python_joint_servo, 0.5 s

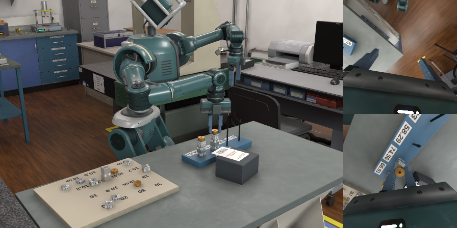R joints 74 59 -71 111 -96 98 -65, 428 -266 118, 0 1 -100, 90 43 0, 24. L joints 109 48 -95 118 -74 92 -110, 381 169 209, 0 0 -100, 0 100 0, 110. Torso joints 405. Base. Camera 879 -1665 678, -39 86 -32, 91 41 -1
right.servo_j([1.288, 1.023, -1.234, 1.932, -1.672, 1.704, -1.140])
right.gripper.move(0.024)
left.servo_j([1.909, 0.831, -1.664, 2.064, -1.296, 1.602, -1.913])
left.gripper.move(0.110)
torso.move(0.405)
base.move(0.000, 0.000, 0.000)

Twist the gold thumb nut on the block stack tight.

right.servo_j([1.256, 1.013, -1.192, 1.928, -1.683, 1.728, -0.128])
right.gripper.move(0.015)
